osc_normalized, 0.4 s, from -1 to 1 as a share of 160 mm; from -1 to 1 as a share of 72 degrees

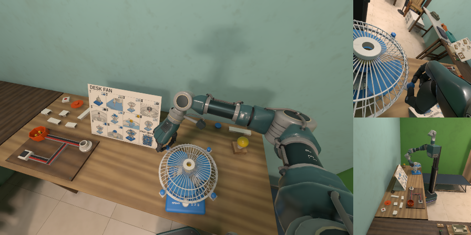R 435 -34 184, 0 1 -100, -49 87 1, 3, tips 19 34 107, 18 60 108, 7 45 63, -10 43 56, -22 42 51. Base. Camera 130 -19 722, 65 -12 -75, -19 -98 0

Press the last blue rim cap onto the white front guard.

[-0.001, -0.001, 0.002, 0.000, 0.000, 0.000, 1.00, 0.000, 0.000, 0.000, -0.002, -0.005, -0.008, 0.000, 0.000, 0.000, 0.000, 0.000, 0.000, 0.000, 0.000, 0.000, 0.000, 0.000, 0.000]
